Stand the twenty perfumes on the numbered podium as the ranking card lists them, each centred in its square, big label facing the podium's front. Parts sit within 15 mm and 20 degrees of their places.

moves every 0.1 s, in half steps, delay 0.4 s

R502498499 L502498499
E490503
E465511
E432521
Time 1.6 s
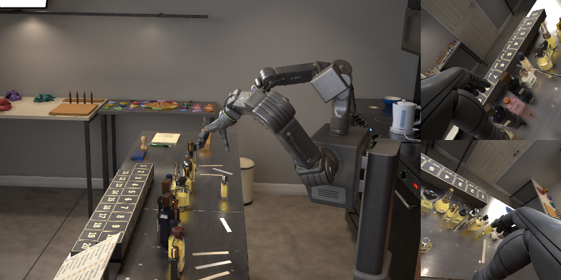C516 R535627796500600500409500542080t513490603i518589604m503590605r489590602l476588586e632578791 L502630690500600500591500458081t513510603i518411604m503411605r489410602l476412586e542578606

R503500497 L503500497 E404529
E392533
E400530
E428522
R501498499
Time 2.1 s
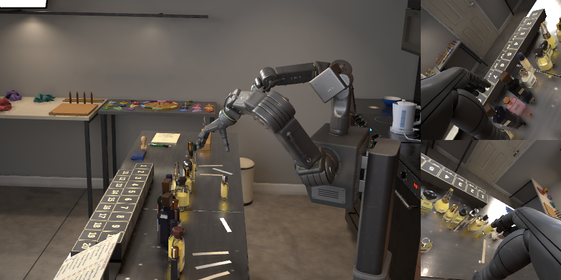C516 R535627796500600500409500542080t513490603i518589604m503590605r489590602l476588586e632578791 L502630690500600500591500458081t513510603i518411604m503411605r489410602l476412586e542578606

hold
hold
hold
hold
hold
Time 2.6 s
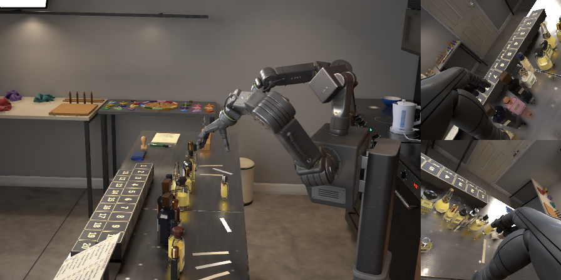C516 R536627796500600500409500542080t513490603i518589604m503590605r489590602l476588586e632578791 L502630690500600500591500458081t513510603i518411604m503411605r489410602l476412586e542578606

hold
R503492500 L501492498
R501480498e497482500 L501480498e499482502
R503462497e497464500 L501462498e499464502
R503452497e497450500 L503452500e499450502
R504456498e497452500 L504456498e497452503
R503470500e497468500 L504470498e497468503
L501486498
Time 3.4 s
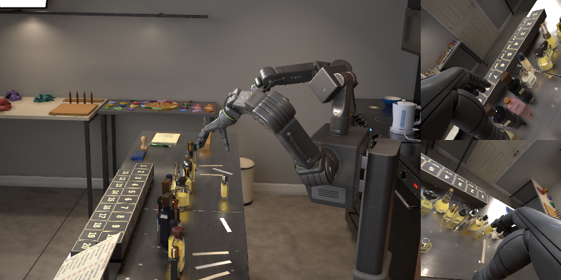C516 R535626796500600500409500542080t513490603i518589604m503590605r489590602l476588586e632578791 L502629690500600500591500458081t513510603i518411604m503411605r489410602l476412586e542577606

R501496498
hold
hold
hold
hold
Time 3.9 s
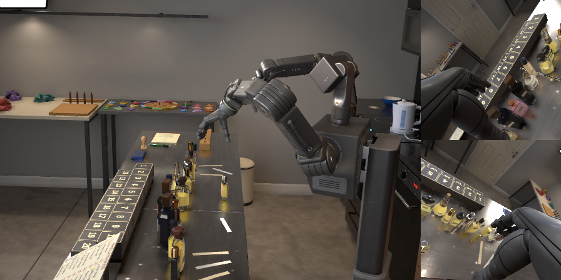C516 R536618796500600500409500542080t513490603i518589604m503590605r489590602l476588586e632570791 L502621690500600500591500458081t513510603i518411604m503411605r489410602l476412586e542569606

B500501504
B500504512
B500507524
B500510536
B500513546
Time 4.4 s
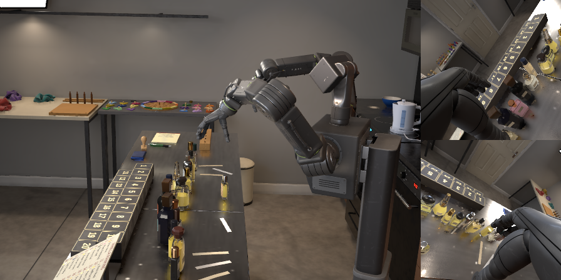C516 R536618796500600500409500542080t513490603i518589604m503590605r489590602l476588586e632570791 L502621690500600500591500458081t513510603i518411604m503411605r489410602l476412586e542569606

B500517555
B499519563
B499521571
B499522576
B499523579
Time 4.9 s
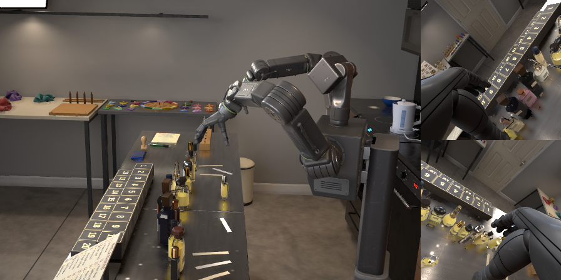C516 R523619784500600500406500533080t513490603i518589604m503590605r489590602l476588586e620570787 L500621675500600500594500467081t513510603i518411604m503411605r489410602l476412586e548569595

B499523580
B499523581
B499523579
B499522575
B499521570
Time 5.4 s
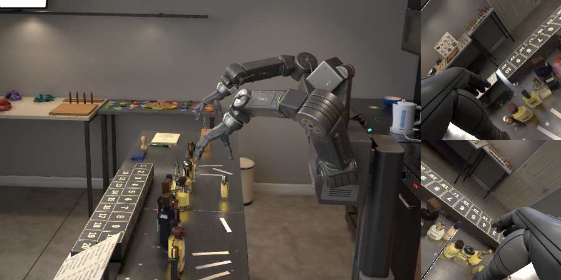C516 R496618744500600500400500507080t513490603i518589604m503590605r489590602l476588586e589570773 L502621633500600500600500492081t513510603i518411604m503411605r489410602l476412586e569569568

B499519564
B499516555
B500513546
B500510535
B500507524
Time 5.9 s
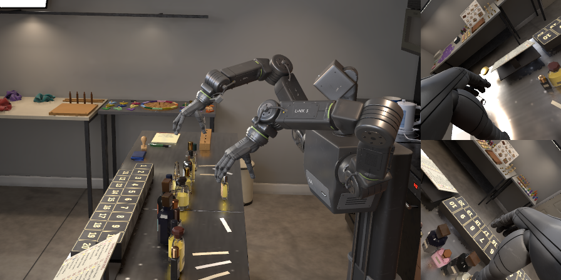C516 R480618695500600500402500479080t513490603i518589604m503590605r489590602l476588586e561570749 L517621590500600500598500521081t513510603i518411604m503411605r489410602l476412586e599569547

B500504512
hold
hold
hold
hold
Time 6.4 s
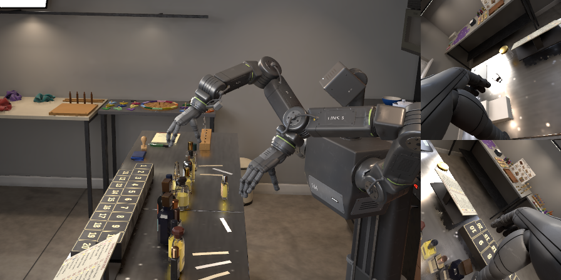C516 R477618666500600500407500464080t513490603i518589604m503590605r489590602l476588586e548570733 L530621568500600500593500536081t513510603i518411604m503411605r489410602l476412586e618569539

hold
hold
R504498500498502500500
R502498506492506497500
R503494514479516494500e509506517
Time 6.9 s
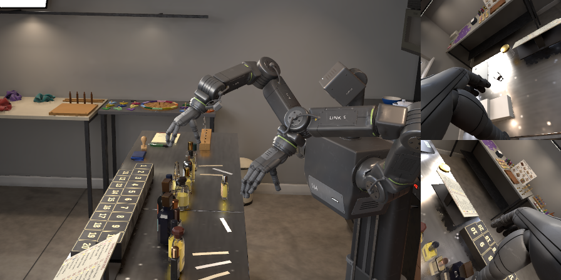C516 R477618666500600500407500464080t513490603i518589604m503590605r489590602l476588586e548570732 L531621568500600500593500536081t513510603i518411604m503411605r489410602l476412586e619569539

R504492522461528487500e518512529
R504486528442540483500e528520544
R503482534426552474500e533532556
R501476538407564465500e537544565
R495472543388572455500e540558573
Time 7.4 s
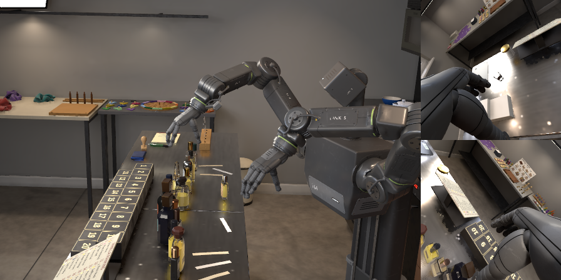C516 R477618666502600495406500467080t513490603i518589604m503590605r489590602l476588586e548570733 L531621568500600500593500536081t513510603i518411604m503411605r489410602l476412586e619569539

R492468545371578444500e538574577
R484466547354580431500e534590577
R476468550341580416500
R464478549328574402500
R455496540320566386500
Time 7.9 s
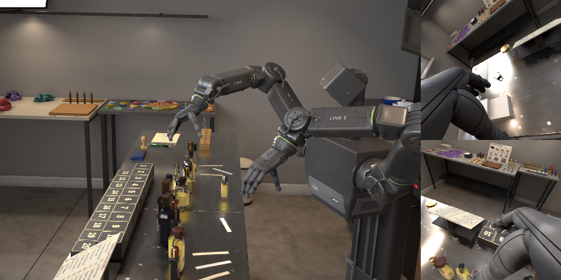C516 R477614671508579439401513504080t513490603i518589604m503590605r489590602l476588586e556578745 L531621568500600500593500536081t513510603i518411604m503411605r489410602l476412586e619569539

R448522522315554370500e474638532
R443550495314540354500e449636510
R446576456319526342500e429628490
R455596417328516333500e413606467 Le500500498
R469606390342514328500e406582451
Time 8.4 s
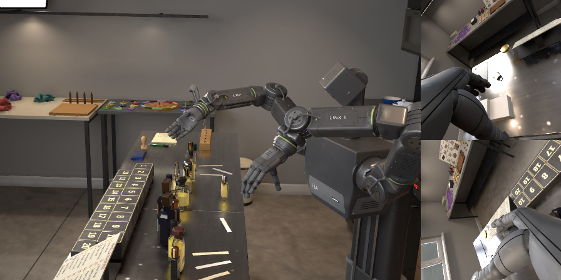C516 R470604681474475407438578496080t513490603i518589604m503590605r489590602l476588586e561600760 L531621568500600500593500536081t513510603i518411604m503411605r489410602l476412586e618569539

R482602377356518329500e403550442
R495598386374526332500e409512437
R503586407391540340500e419488438
R511572431408552351500e429466441
R520562450423564364500e441452445 Le498498500
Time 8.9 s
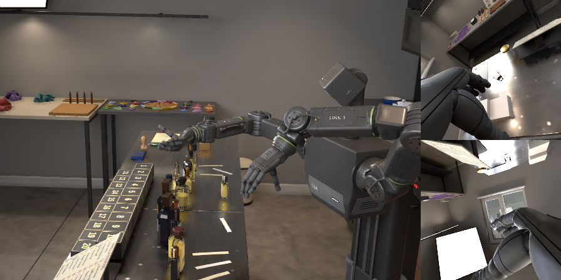C516 R455620674407469478511532406080t513490603i518589604m503590605r489590602l476588586e546626758 L530621568500600500593500536081t513510603i518411604m503411605r489410602l476412586e618569538

R528550468436572379500e452442448
R533538483447580394500e460432449
R536526499459584409500e470432456
R535514513470586424500e479428460
R534506523479584439500e487428465
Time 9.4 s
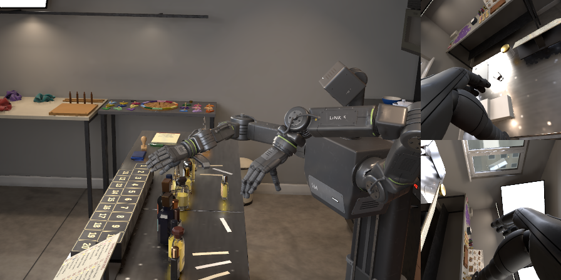C516 R456642655428569491467455417080t513490603i518589604m503590605r489590602l476588586e529625745 L531621568500600500593500536081t513510603i518411604m503411605r489410602l476412586e618569538

R531498532486580453500e494434470
R529492536491574465500e498442474
R525488534496564474500e500450478
R521488530499552482500e503458482
R514490525499538488500e503468486
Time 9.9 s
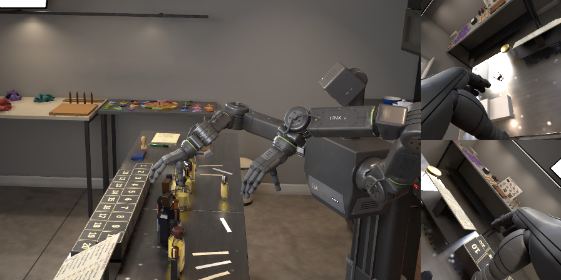C516 R464649654481598491407479471080t513490603i518589604m503590605r489590602l476588586e523610736 L531621568500600500593500536081t513510603i518411604m503411605r489410602l476412586e619569539

R509492515499524492500
R505494508500512496500
hold
R502498502
hold
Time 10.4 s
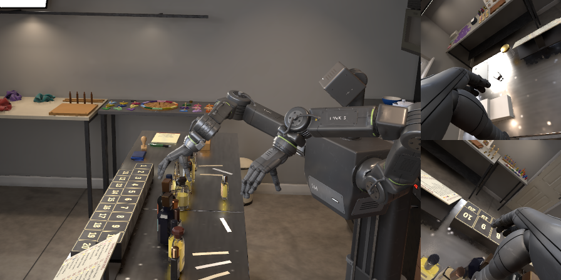C516 R469648661497600491401499516080t513490603i518589604m503590605r489590602l476588586e524600732 L531621568500600500593500536081t513510603i518411604m503411605r489410602l476412586e619569539

hold
hold
hold
R504498500
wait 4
Ri501500500r500495501l500499500
Rm501500500r500472499l501485506
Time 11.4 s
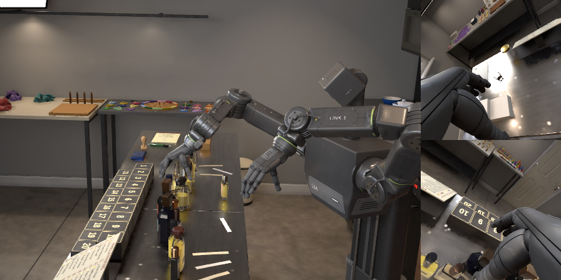C516 R470647662499600491402500521080t513490603i518589604m503590605r489590602l476588586e524599732 L531621568500600500593500536081t513510603i518411604m503411605r489410602l476412586e619569539

R504498500i502500500m502500500r501448478l504459500
Rr502454460l506448478
Rr501476458l504465462
Rr500495477l502488468
Rr500500491l500500485
Rr500501497l500500495
R502510500t500505501i500492501m500495500r501500498l500500497e498498496
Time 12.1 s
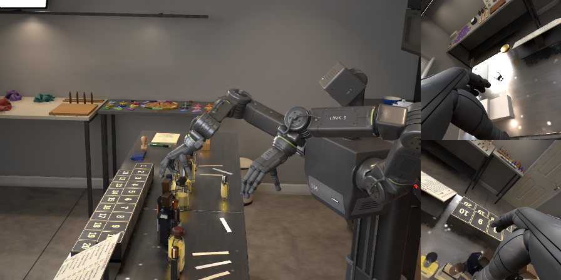C516 R470647662499600491402500521080t513490603i520589604m505590605r491538581l481545584e524599732 L531621568500600500593500536081t513510603i518411604m503411605r489410602l476412586e619569539

R502536502t500510501i500487501m500489500e498496494
R502570502t500511501i500487500m500488500e493504493
R502600502t500513500i500489500m500488500
R504610500t500512500i500488500m500488500
R504600500t500512500i500495500m500488500
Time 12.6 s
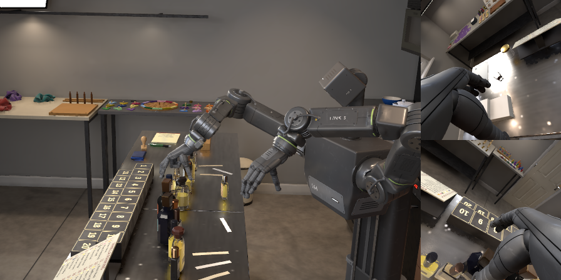C516 R470647662499600491402500521080t513491604i520586605m505588605r491534556l482533551e524599732 L531621568500600500593500536081t513510603i518411604m503411605r489410602l476412586e619569539

R504574500t500505500i500495500m500495500
R504540502t500504500m500496500
Rt500510499i500494500m500495499r500500499l500500499
R504502502t499500500i500499500m500498500r499500500l501500500
Rt500499500i500501500
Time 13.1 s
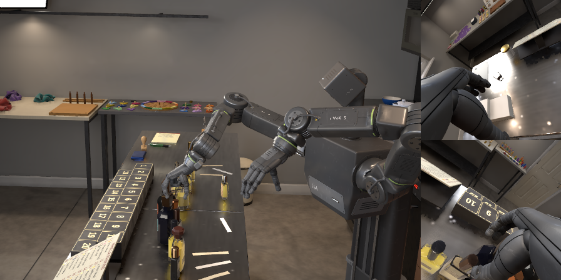C516 R470666662499600491402500521045t513510605i520567605m505568605r492534556l482533550e521603730 L531621568500600500593500536081t513510603i518411604m503411605r489410602l476412586e619569539

hold
Rm500501500e498512502
Re496530506
R502498500r501500500e495548508
Re495552508
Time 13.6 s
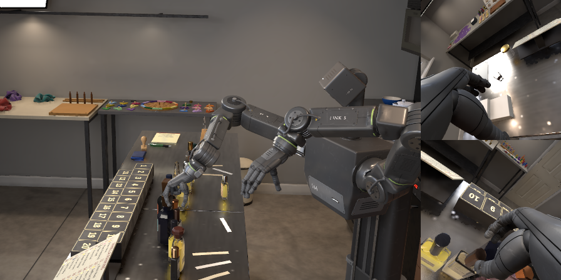C516 R470672662498600491402500521036t512515604i520564605m505564605r491533555l482533550e520606730 L531621568500600500593500536081t513510603i518411604m503411605r489410602l476412586e619569539

Re497552508
hold
hold
hold
hold
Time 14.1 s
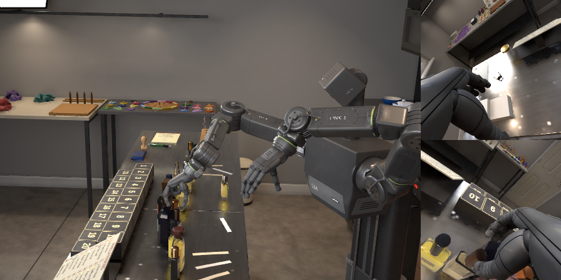C516 R470672662499600491402501521038t513514604i520565605m505565605r492534555l482533550e520612731 L531621568500600500593500536081t513510603i518411604m503411605r489410602l476412586e619569538

R502526500e495502492
R502554498e491508487
R502574500
R502576500
R502566500
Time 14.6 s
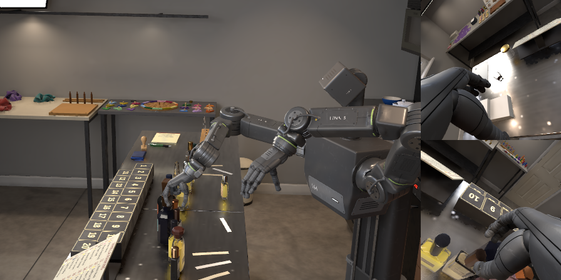C516 R470672662499600491402500521038t513514604i520565605m505565605r492534555l483533550e520616732 L531621568500600500593500536081t513510603i518411604m503411605r489410602l476412586e619569539

R504554500t500503500i500497500m500497500
R504540500t500508500i500491500m500492500
R502526502t500507500i500493500m500493500
R502514502t501515497i499493499m500493498r499500499l500500499
Rt500501500i500498500m500498500r499500500l499500500
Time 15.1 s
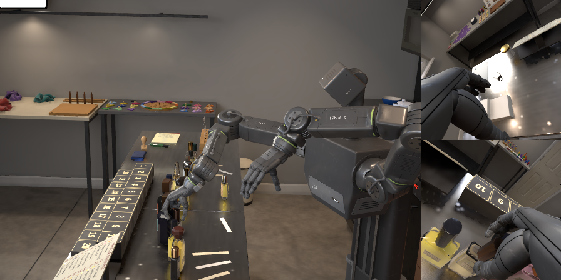C516 R470685662499600491402501521038t513514604i520565605m505565605r492534555l483533550e518620730 L531621568500600500593500536081t513510603i518411604m503411605r489410602l476412586e619569539

Rt500502500i500498500m500498500
Rt502523492i499487496m500488496r500501499l500500499
Rt506542476i497477490m499479489r500500497l501500498
R502496500t508547466i496473487m498475486
R500486500m498476486r500500498l501501498
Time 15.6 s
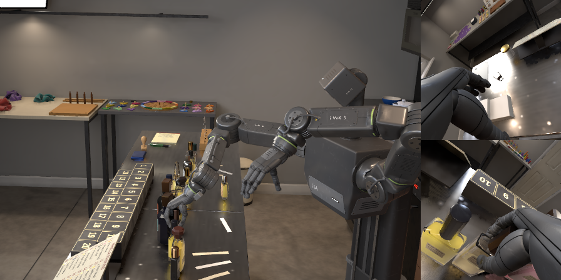C516 R470691662498600491402500521021t513523604i520557605m505557605r491533555l482533550e517622729 L531621568500600500593500536081t513510603i518411604m503411605r489410602l476412586e619569538

R500470500t508546466i497471486m498474485r500500498l501501498
R498444500t507544471i496474488m498475487r500500498e504474506
R498422500t506540476i496477490m498478489r500500498l500500498e507464507
R494394500t504534482i497480492m499482491r500500498l500500498e508446505
R492376499t503527488i496485495m499486494r500500498e510428499
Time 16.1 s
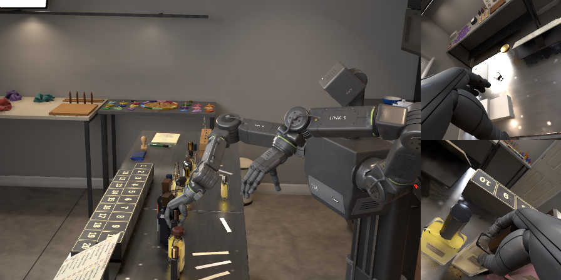C516 R470691662499600491402501521017t513525604i520555605m506555605r491534553l482533548e517622729 L530621568500600500593500536081t513510603i518411604m503411605r489410602l476412586e619569539

R488364499t502520493i496489497m498489496r500501498l500500498e514414495
R482364499t501516495i500490497m500492497r500501498e515414491
R468372501500498500500t501515495l500501499e513426485
R450388502500496502500t501516495i499491497r500501499l500501499
R420438504500494502500t502523491i498488496m499489495
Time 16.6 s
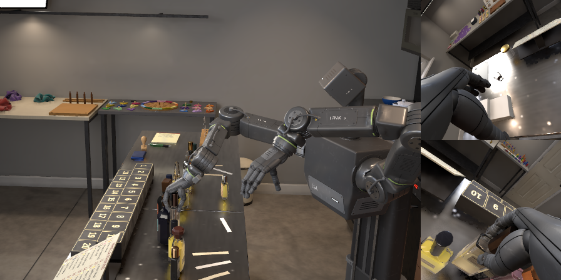C516 R469674662498600491402500522018t513525604i519555605m505555605r492534550l482534545e519614731 L531621568500600500593500536081t513510603i518411604m503411605r489410602l476412586e619569539

R396488508500492502500t504531486i498484494m499485493r500501499
R381528520500490500500t505536482i497481493m499482492l500501500
R384544535500488500500t505539478i497479491m500481490
R409550567500488502500t505538479
R435550595500490504500t504536481i498480492m498482491
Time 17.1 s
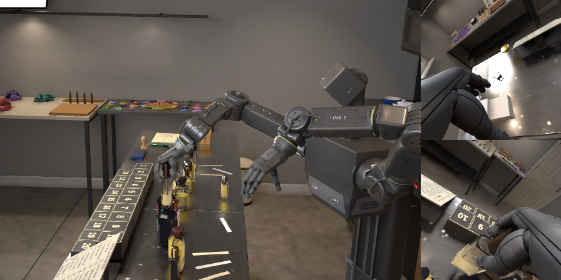C516 R460649662498600491402500520019t513523604i520555605m505555605r492535547l482534543e521600728 L531621568500600500593500536081t513510603i518411604m503411605r489410602l476412586e619569539

R453548616500490504500t504533484i497484494m494484492
R456546622500490502500t505529488i498487496m495486494
R445546617500490502500t504525490i499488496m498488495e501536516
R432546604500492502500t504523491i499488496m500489495e489534491
R434540584502494502500t502521492i499489496m500490496e480532474
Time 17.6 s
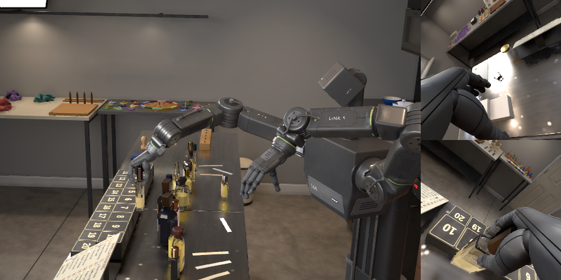C516 R437657671500600491401501511017t512524604i520554605m509554605r492536547l481535543e517607725 L530621568500600500593500536081t513510603i518411604m503411605r489410602l476412586e619569539

R445530563502496502500t502520493e477528466
R469516537t502524491i498487496m500489495
Rt503528488i498485495m500487494
Rt503530487i498484495m500486494
Rt503531486i498483494m499485493
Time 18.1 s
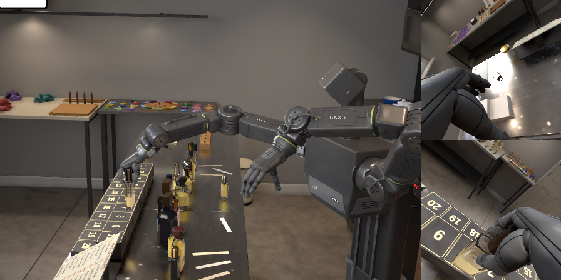C516 R425667695500600491400501504018t514524604i520555605m505555605r492536547l481535543e517615728 L530621568500600500593500536081t513510603i518411604m503411605r489410602l476412586e619569539

hold
Rt503530487i498484494
Rt503529487i498485494m500487494
hold
R504496498t503528489i499486495
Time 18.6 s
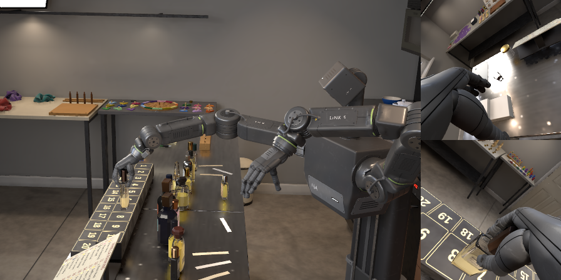C516 R420670700499600491400500503018t513524604i520554605m506554605r492536547l481535543e516617726 L531621568500600500593500536081t513510603i518411604m503411605r489410602l476412586e619569538

hold
hold
hold
Rt503527489i498487496m499488495 B500498500
Rt503526490 B499493500
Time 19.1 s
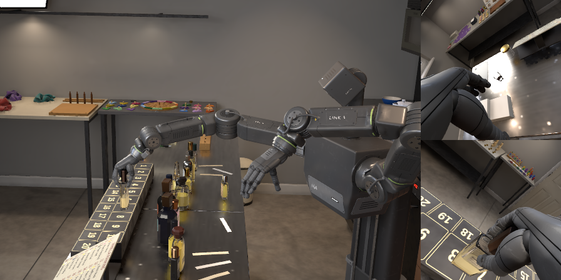C516 R420670700500600491400500504018t513524604i519554605m505554605r492536547l481535543e516617725 L530621568500600500593500536081t513510603i518411604m503411605r489410602l476412586e619569538

Rt502525490i498488496m499489495 B498484500
B496475500
Rt502524491 B495467500
B494460500
B493454500
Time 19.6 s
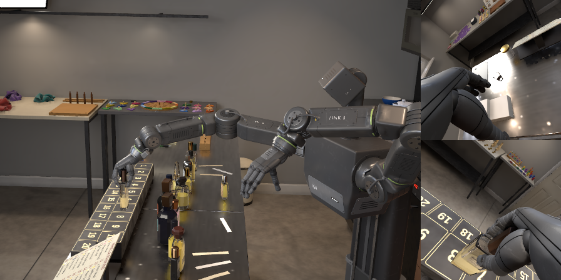C516 R420670700499600492400500504018t513524604i520554605m505555605r492536547l481535543e515617726 L530621569500600500593500536081t513510603i518411604m503411605r489410602l476412586e618569540

Rt503525490 B492448501
B491444501
B491440500
B491438500
B490437500
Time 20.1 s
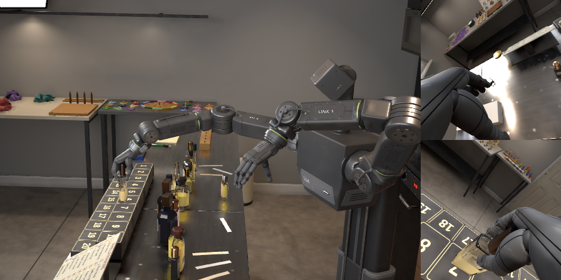C516 R416670719499600492400500504018t513524604i520555605m505555605r492536547l481535543e511617744 L526621587500600500593500536081t513510603i518411604m503411605r489410602l476412586e614569557

B490437500
B490438500
B491440501
B492444501
B493449500
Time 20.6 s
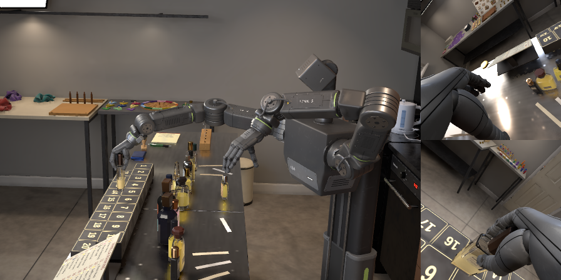C516 R409670750500600491400500503018t513524604i520555605m505555605r492536547l481535543e504617775 L519621618500600500593500536081t513510603i518411604m503411605r489410602l476412586e608569589

B493454500
B494461500
B495468500
B496476500
B497484500
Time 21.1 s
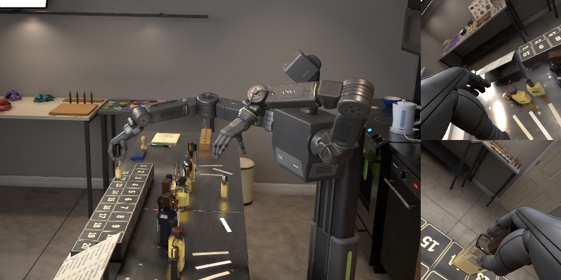C516 R402670780500600491400500503018t513524604i520555605m505555605r492536547l481535543e497617805 L513621649500600500593500536081t513510603i518411604m503411605r489410602l476412586e601569619

B499493500
hold
hold
hold
hold
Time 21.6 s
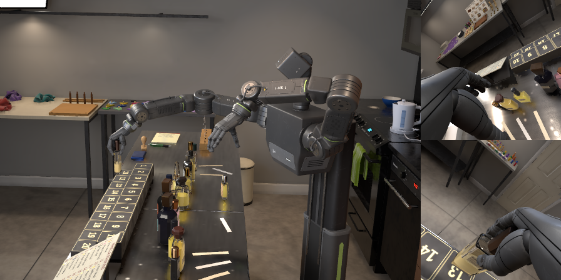C516 R398670796500600491400500503018t513524604i520555605m505555605r492536547l481535543e494617821 L509621665500600500593500536081t513510603i518411604m503411605r489410602l476412586e598569634

hold
R504518506
R506538506
R506554506 L504500496
R506558506
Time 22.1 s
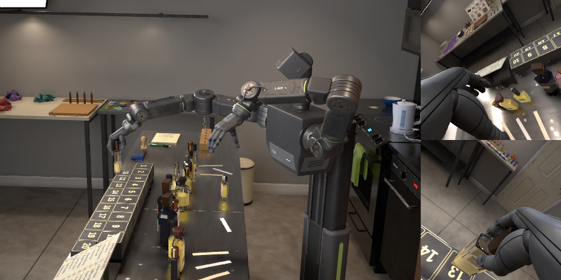C516 R398670795500600492400500503018t513524604i520555605m505555605r492536547l481535543e494617821 L509621664500600500593500536081t513510603i518411604m503411605r489410602l476412586e597569635

R507550508
R506542506502500500500
R506528506
R504520502t502520493i499490496m500491496
R504510500t500507498i499497499m500497499
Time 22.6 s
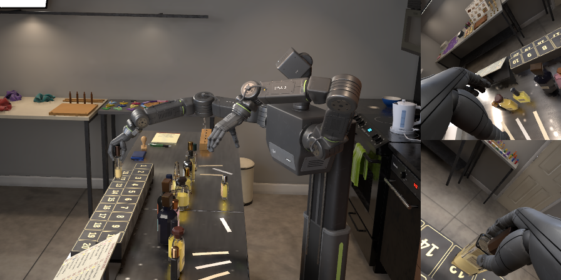C516 R399678797500600491400500503018t513524604i520555605m505555605r492536547l481535543e493621821 L509621664500600500593500536081t513510603i518411604m503411605r489410602l476412586e597569635

R504504500t500499500i500501500m500501500
R504502500t500499500i500501500
Rt500499500i500502500m500502500
Rt500498500i500502500m500502500
Rt500495500i500505500m500505500r500499501l500499501
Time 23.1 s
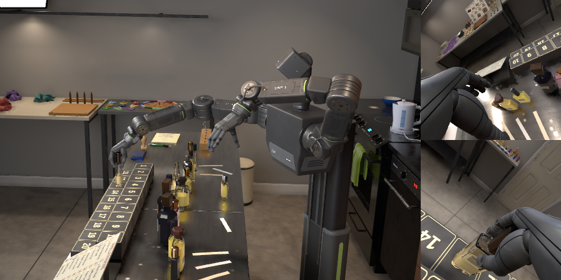C516 R399685798500600492400500503019t513523604i520555605m506555605r492536547l481535543e493624821 L509621664500600500593500536081t513510603i518411604m503411605r489410602l476412586e598569635

Rt500494500i500506500m500506500r500498503l500500502
Rr500499505l500499503
Rt500498500l501498505
Rr500500502
R504496500r500500502l500500501
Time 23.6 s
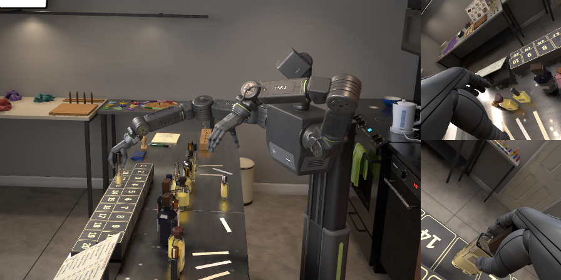C516 R399686798500600492400500503027t513519604i520559605m505559605r492535547l481535543e493624821 L509621664500600500593500536081t513510603i518411604m503411605r489410602l476412586e597569635

Rl500500501
Rr500500502
Rr500500502
Rl501500501
Rr500500501
R504486500
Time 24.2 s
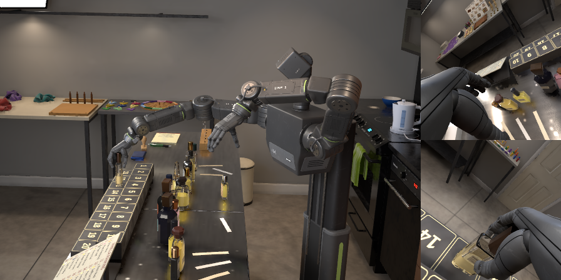C516 R399685798500600492400500503035t513515604i520563605m506563605r492534553l482533549e493624821 L509621664500600500593500536081t513510603i518411604m503411605r489410602l476412586e597569635

R504466500
R504440500
R504420498e504464504
R504414498e504460502
R504422498
R504444500
hold
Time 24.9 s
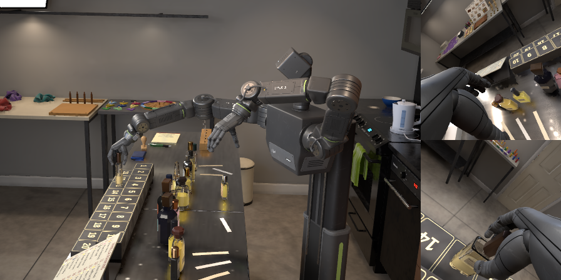C516 R399681798500600492400500503035t513515604i520563605m506563605r492534555l482533550e494622822 L509621664500600500593500536081t513510603i518411604m503411605r489410602l476412586e597569635

hold
R504496500
hold
hold
Ri500501500
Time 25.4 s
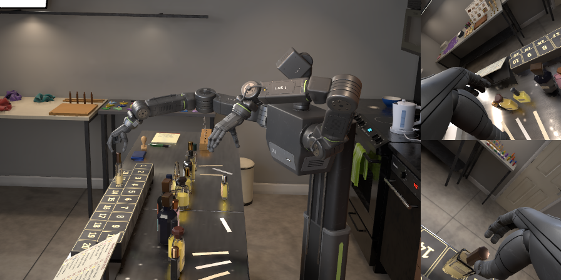C516 R399667798500600492400500503035t513515604i520563605m506563605r492534555l482533550e495616823 L509621664500600500593500536081t513510603i518411604m503411605r489410602l476412586e597569635

Rt500494501i500507501m500504501r500499505l500499501
Rt500485501i499516501m499513501r499501522l501498512
Rt500478499i498522499m498521500r497523542l499507532
Rt500481498i498516498m498521499r497548540l495535538
Rt500488498i499509498r499549522l493555521
Rl493544504
Rr501514498l499523494
